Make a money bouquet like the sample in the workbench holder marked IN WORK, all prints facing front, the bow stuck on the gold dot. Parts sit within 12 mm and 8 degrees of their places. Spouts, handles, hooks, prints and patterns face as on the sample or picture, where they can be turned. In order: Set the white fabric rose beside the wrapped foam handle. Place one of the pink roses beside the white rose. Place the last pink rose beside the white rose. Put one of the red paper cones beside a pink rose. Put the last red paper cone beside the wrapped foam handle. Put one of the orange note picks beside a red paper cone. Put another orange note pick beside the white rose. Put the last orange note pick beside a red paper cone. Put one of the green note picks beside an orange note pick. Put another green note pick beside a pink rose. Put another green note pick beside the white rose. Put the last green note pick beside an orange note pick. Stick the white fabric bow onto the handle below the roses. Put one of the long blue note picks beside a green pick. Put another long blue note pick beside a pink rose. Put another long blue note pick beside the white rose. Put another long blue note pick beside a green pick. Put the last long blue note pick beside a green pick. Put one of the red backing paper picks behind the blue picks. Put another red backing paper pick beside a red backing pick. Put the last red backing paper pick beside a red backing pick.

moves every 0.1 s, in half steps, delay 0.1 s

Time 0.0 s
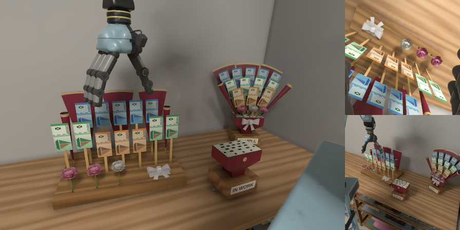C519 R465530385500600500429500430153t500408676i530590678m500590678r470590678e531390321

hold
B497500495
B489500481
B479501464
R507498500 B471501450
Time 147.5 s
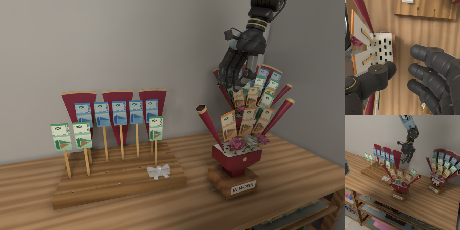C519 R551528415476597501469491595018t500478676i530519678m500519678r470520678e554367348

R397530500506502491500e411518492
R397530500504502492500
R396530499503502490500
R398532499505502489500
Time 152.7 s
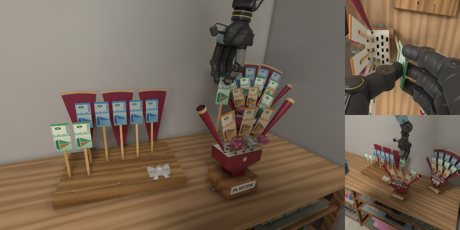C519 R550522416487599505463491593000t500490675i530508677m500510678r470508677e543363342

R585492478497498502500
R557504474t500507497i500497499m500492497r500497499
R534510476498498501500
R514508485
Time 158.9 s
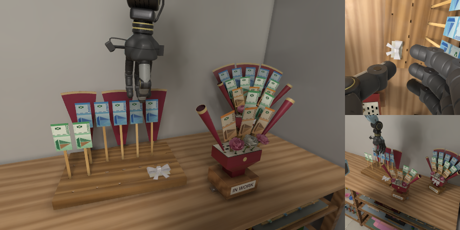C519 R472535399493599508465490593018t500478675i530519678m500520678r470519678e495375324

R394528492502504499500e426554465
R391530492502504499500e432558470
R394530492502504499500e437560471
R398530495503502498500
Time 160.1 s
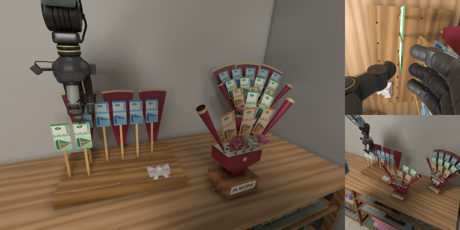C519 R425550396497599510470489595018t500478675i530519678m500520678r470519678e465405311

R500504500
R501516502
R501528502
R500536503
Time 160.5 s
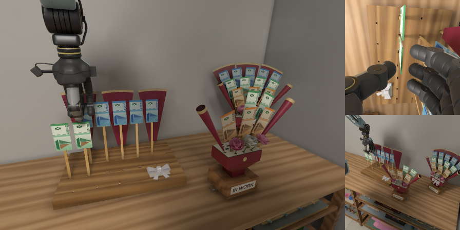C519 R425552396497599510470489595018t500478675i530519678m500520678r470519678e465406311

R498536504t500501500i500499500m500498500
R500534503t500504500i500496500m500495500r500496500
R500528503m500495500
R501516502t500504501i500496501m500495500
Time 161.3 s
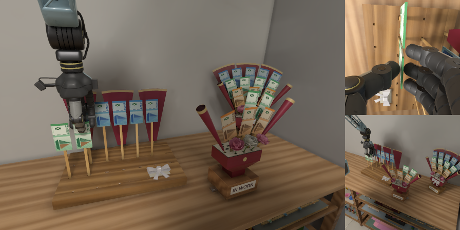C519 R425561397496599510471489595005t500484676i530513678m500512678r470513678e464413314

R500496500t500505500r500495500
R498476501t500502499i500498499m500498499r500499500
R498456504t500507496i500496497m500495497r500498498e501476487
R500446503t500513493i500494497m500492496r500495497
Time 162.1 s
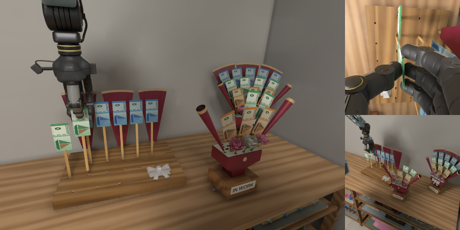C519 R425550397496599510470489595000t500489675i530506677m500509678r470508677e465405311

hold
R503498500
R516488501
R536476502
R567466501500500497500
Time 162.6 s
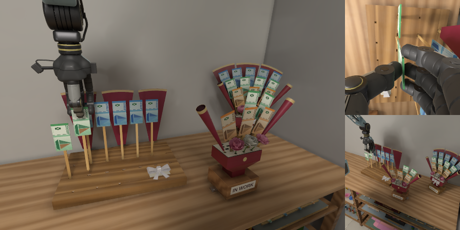C519 R426549398496599510470489595000t500489675i530506677m500509678r470508677e466404311

R590462502
R602464501499498496500
R607466502e536444506
R607468502499500496500e536448506
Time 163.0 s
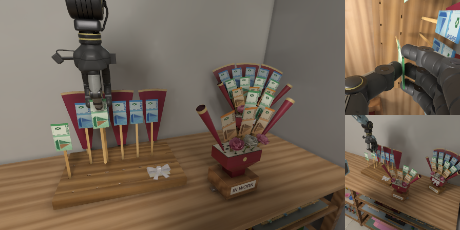C519 R444541398498599511470489595000t500489675i530506677m500509678r470508677e473391313

R607470502501500494500e540450508
R608472504e543454511
R607472502499500496500e544458513
R607472502499500496500e545458512
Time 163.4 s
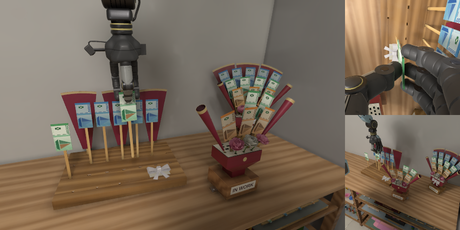C519 R464535399500599512469489594000t500489675i530506677m500509678r470508677e482380315

R607474502499500496500
R608474504499500496500
R608474504501500494500
R607474502499500496500
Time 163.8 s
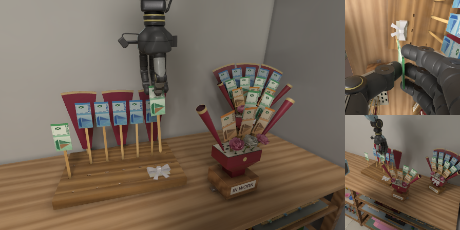C519 R491529399503599512469490594000t500489675i530506677m500509678r470508677e494370318

R607476502499500496500
R610478502499500496500
R610478502499500496500i500496499m500489495
R607480502501500494500e544478510
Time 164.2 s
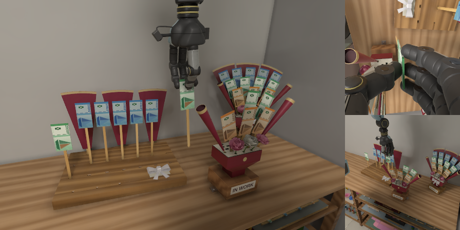C519 R515523400505599512468490594000t500489675i530506677m500509678r470508677e506363321

R607482502501500494500e543484511
R600488502499500496500e543486516
R588494503
R566506502500500497500
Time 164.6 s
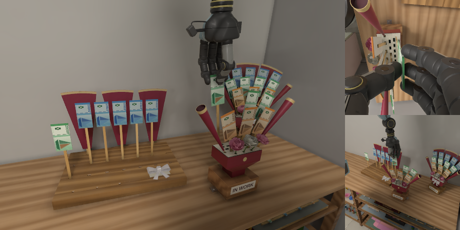C519 R538519401508599512468491594000t500489675i530507678m500509678r470508677e517358325

R540512501500500497500
R517508500
hold
hold
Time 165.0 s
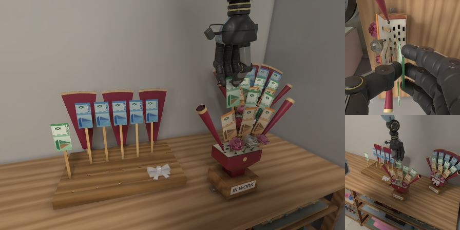C519 R548521401509599512467491594000t500489675i530507678m500509678r470508677e523358328

hold
R499502498
R499506496
R501508494
R502510496
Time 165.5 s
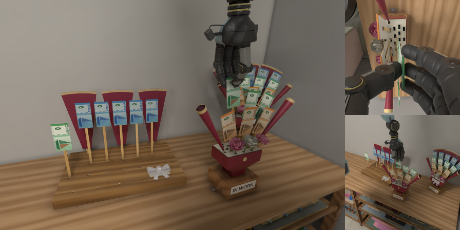C519 R548522401510599512467491594000t500489675i530507678m500509678r470508677e522358328

R502510499
R502510499
R502510499
R503510500
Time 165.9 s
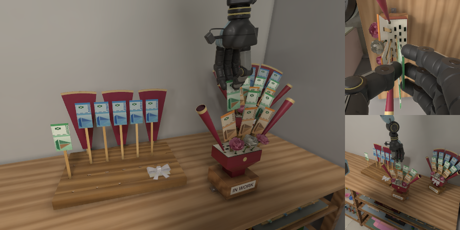C519 R549524400510599512467491594000t500489675i530507678m500509678r470508677e523359330

R503512500r500496499
R503516500500498503500
R506516501
R507514500
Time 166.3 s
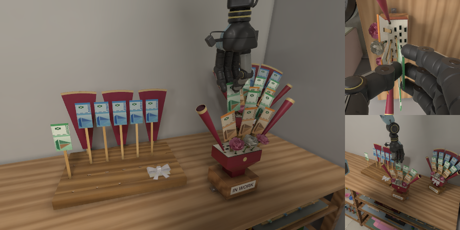C519 R549526400509599512467491594000t500489675i530507678m500509678r470508677e524360331

R503514500
R500516500
R503516500
R504516499
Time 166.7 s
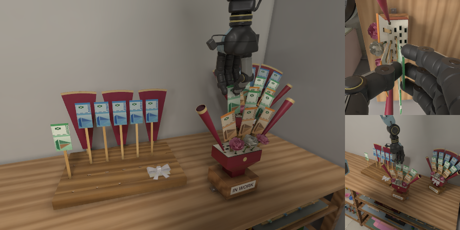C519 R550528400508599512467491594000t500489675i530507678m500509678r470508677e526361333

R503514500
R500514500
R500516500
R503516500
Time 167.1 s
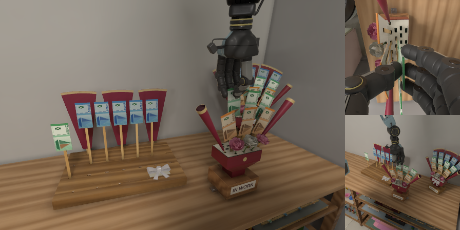C519 R550530400508599512467491594000t500489675i530507678m500509678r470508677e526363335

R503516500
R503514500
R503514500
hold
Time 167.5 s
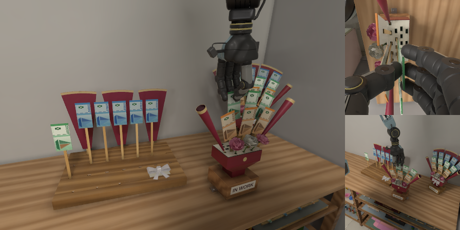C519 R551533400508599512467491594000t500489675i530507678m500509678r470508677e527364337

R500508500
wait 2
R500502500t500510496i500497499m500491497r500497499
Rt500503499i500499500m500497499r500499500
R500502500t500499500i500501500m500501500r500501500
hold
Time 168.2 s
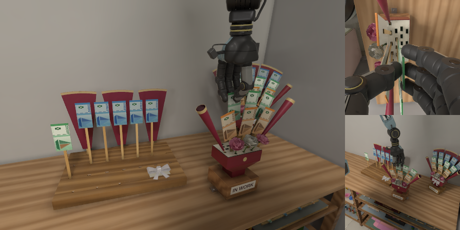C519 R551533400508599512467491594000t500489675i530507678m500509678r470508677e527364337

Rt500499500i500501500r500501500
R500498500t500501500i500499500r500499500
R500490500t500499500i500501500m500501500r500501500
R496476498t500495500i500506500m500506500r500506500
R490452497t500490500i500511500m500510500r500510500
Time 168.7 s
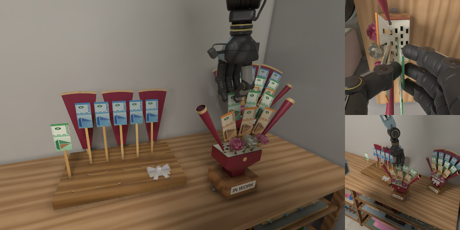C519 R551533400508599512467491594001t500487676i530508678m500511678r470509678e527364337

R479436495m500508500
R445446492t500495500m500504500e459474446
R414464493500500503500e442488450
R397486493e438502461
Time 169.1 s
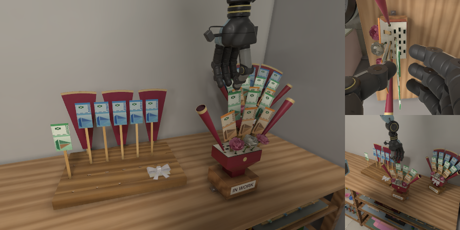C519 R545521399508599513467491594018t500478676i530518678m500519678r470518678e523357327

R392500494500500503500e439512470
R394510492500502503500e439518477
R394514492e443522479
R392518494500500503500e446526482
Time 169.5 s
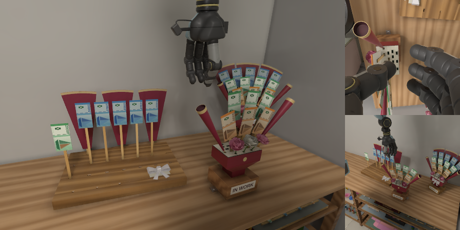C519 R522520397506599512468490594018t500478676i530519678m500519678r470519678e509359320

R393520495e447528484
R395522494500500503500e448530486
R397524493499500506500e450532484
R397526493e450534484
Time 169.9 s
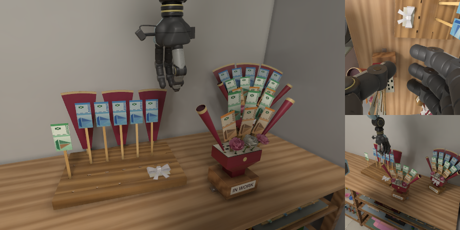C519 R498525396505599512468491594018t500478676i530519678m500519678r470519678e497365316

R398526495
R396526496500500503500
R396526496501500504500
R398526495501500504500
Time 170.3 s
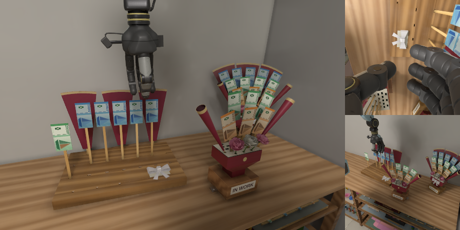C519 R475530395503599511468491594018t500478676i530519678m500519678r470519678e485374312

R398526495501500504500
R398528495e454550484
R398528495501500504500e453552482
R397528493e458554486
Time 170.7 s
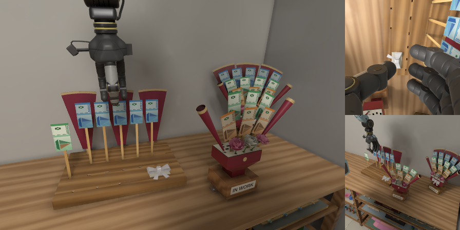C519 R452536393501599511469490594018t500478676i530519678m500519678r470519678e475384309

R398528495501500504500e461556491
R398530495
R399532496501502504500
R408532495
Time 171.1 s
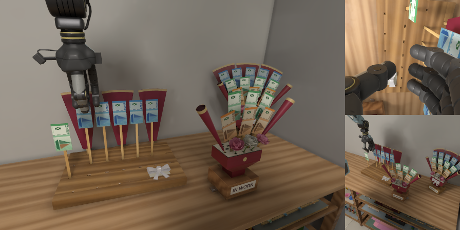C519 R430543392499599510469490595018t500478676i530519678m500519678r470519678e466397306

R422528497500500503500
R443524499
R466520500501500504500
R486512500
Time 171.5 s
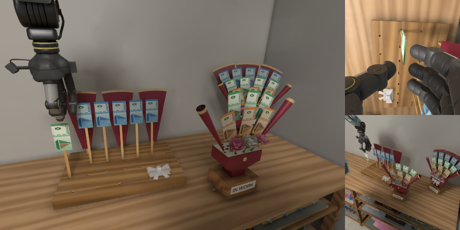C519 R412549391498599510470490595018t500478676i530519678m500519678r470519678e460410305

hold
hold
R498514501
R500528503
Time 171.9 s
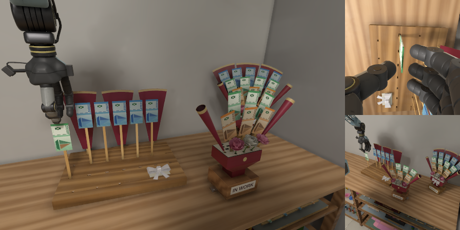C519 R410551391496599510470489595018t500478676i530519678m500519678r470519678e460411306

R501536504
R501534504t500501500i500498500m500498500r500499500
R500530503t500504500i500495500m500495500r500496500
R498526501i500495500
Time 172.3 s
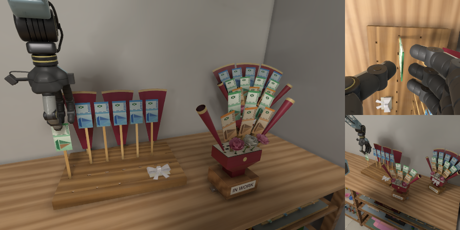C519 R410558392496599510470489595018t500478676i530519678m500519678r470519678e459416308

R498514501t500504500i500495500m500495500r500496500
R500504500t500504500i500495500m500495500r500496500
Rt500504500i500495500m500495500r500496500
Rt500504500i500495500m500495500r500496500
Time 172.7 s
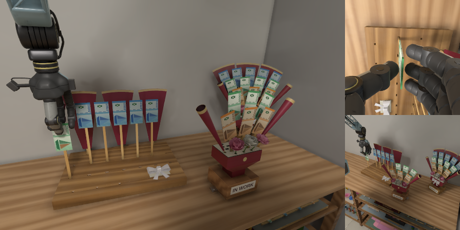C519 R409561392496599510470489595009t500482675i530514678m500514678r470515678e459419309

Rt500504500i500495500m500495500r500496500
R500496500t500504500r500496500
R500476503t500499500i500499499m500499499r500501500e497490490
R499456506t500505498i500497498m500497498r500499499e501476487
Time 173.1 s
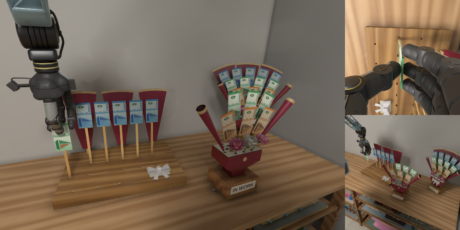C519 R409561392496599510470489595000t500486676i530508679m500509679r470510678e459419309

R500446503t500511495i500494497m500494497r500496498
R503448500t500514493i500493497m500492496r500493497
R501468502t500513494m500491497
hold
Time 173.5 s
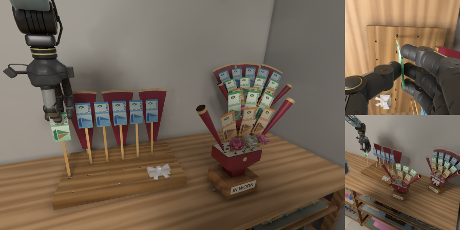C519 R409551393496599511470489595000t500488675i530505677m500509678r470509677e460412306

Rt500510495i500495498m500492497r500496498
Rt500508497i500496499m500493498r500497499
R504498499
R516488498500500497500
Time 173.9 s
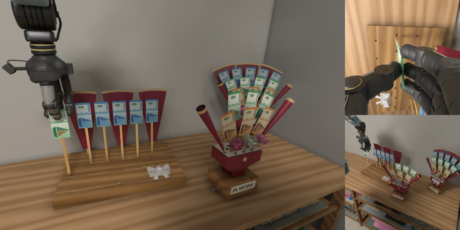C519 R409550393496599510470489595000t500488675i530505677m500508678r470508677e460412306

R532476499502500496500
R560468499503500493500
R585464498501500492500
R598466499503498490500t500509496m500493497
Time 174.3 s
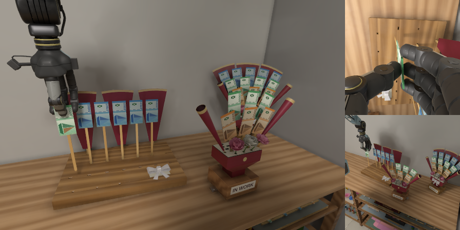C519 R417545393499599512470489595000t500488675i530505677m500508678r470509677e461406304

R602470498503498490500t500511495i500496498r500496498
R603472495503500490500t500512494i500495497m500492496r500495498e516454484
R602474498502500489500t500513494m500491496
R602476498502500489500i500494498r500494498
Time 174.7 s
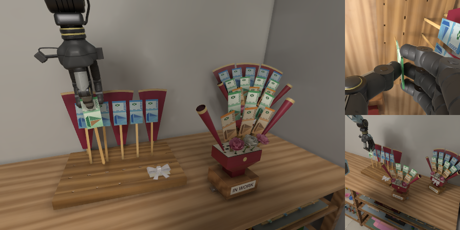C519 R439539392505599514468488594000t500488675i530505677m500508678r470508677e466393302

R602476498503500488500
R605476499503500488500t500511496i500496499m500492497r500496499
R604476497502500489500t500512494i500495497m500491496r500495498
R602478498502500489500t500511496i500495498m500492497r500496499
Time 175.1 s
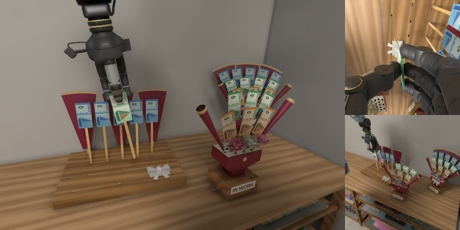C519 R462533392512598517467488594000t500488675i530505677m500508678r470508677e471384300

R603478500505500489500t500512494m500491496r500495498e514474492
R602478498505500489500t500513494i500495498r500494498e513478493
R604480497502500489500t500512495r500495498e516478498
R603480500502500489500t500510496i500496498m500492497r500496498e517480503
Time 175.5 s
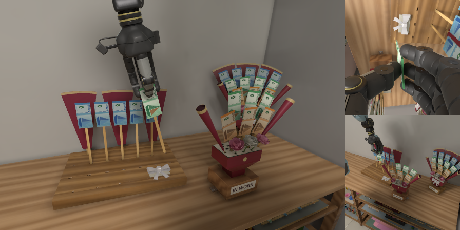C519 R484528392519596519466488593000t500488675i530505677m500508678r470508677e475377300

R605482499502500489500t500508496m500493497r500497498e517482503
R605484499505500489500t500510496m500492497r500496498
R602488498505500489500t500512495i500495498r500495498
R594492501503500490500t500510496i500496498r500496499
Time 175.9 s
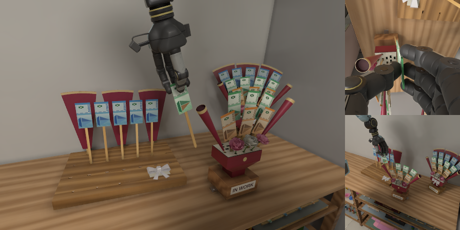C519 R507524392526594522465488593000t500488675i530505677m500508678r470508677e480372301

R583498502501500492500t500512495i500495498r500495498
R560506501501500492500t500510495i500496498r500496498
R539510499t500508496i500497498m500493497
R517508500t500509496i500496498
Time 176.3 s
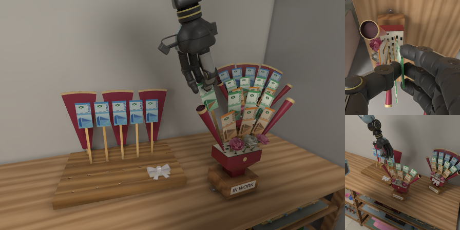C519 R525524392531592523464489593000t500488675i530505677m500508678r470508677e484371305

Rr500497499
hold
R498500501
hold
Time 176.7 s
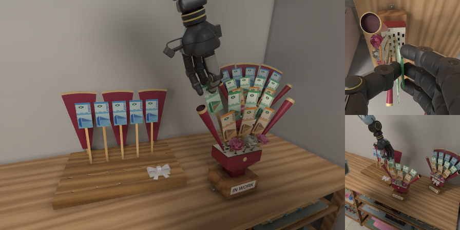C519 R528525392532592523464489593000t500488675i530505677m500508678r470508677e484372306

hold
R502502499
R500506497
R503510498
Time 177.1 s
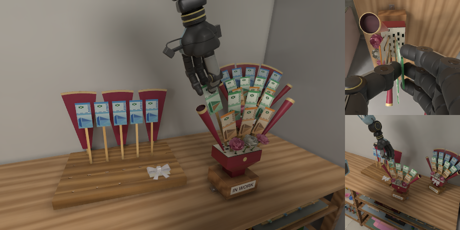C519 R528525392532592523464489593000t500488675i530505677m500508678r470509677e484372307

R504510499
R506510501
R504508502
R504508502
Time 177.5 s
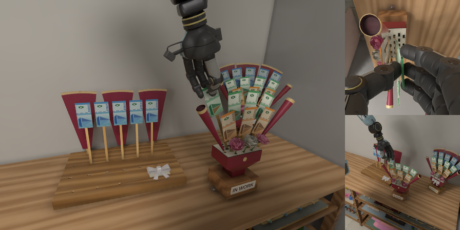C519 R528527392532592523464489593000t500488675i530505677m500508678r470509677e484373308

R507510500r500496498
R507514500501500502500t500511495i500495498m500491496r500495498
R507514500t500512495i500494498r500494498
R507512500
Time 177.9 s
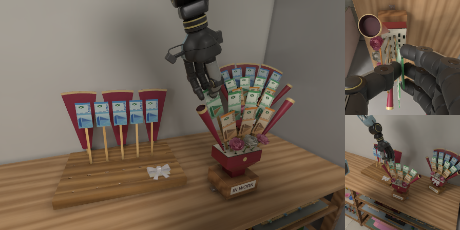C519 R529529392532592524464488593000t500488675i530505677m500508678r470508677e484373310

R507512500502502499500
R510516500
R508516501
R507514500
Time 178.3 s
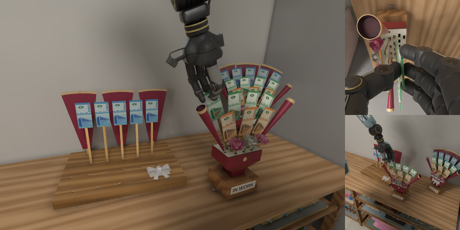C519 R530531392532591524465488593000t500488675i530504677m500508678r470508677e484375311

R508512501
R507512503
R507514503
R506514501
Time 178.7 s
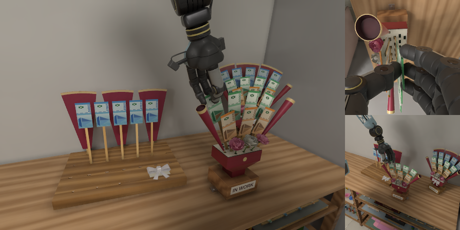C519 R531533392532591524465488593000t500488675i530504677m500508678r470508677e484376313

R506514501
R506514501
R508514501
R508514501
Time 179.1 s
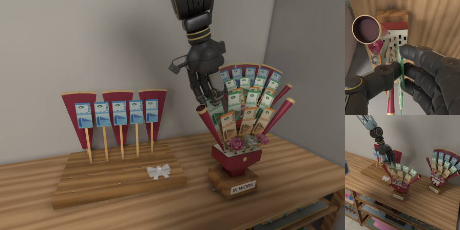C519 R532535392532591524465488593000t500488675i530504677m500508678r470508677e484377314

R507514503
R507512503
R504508502
hold
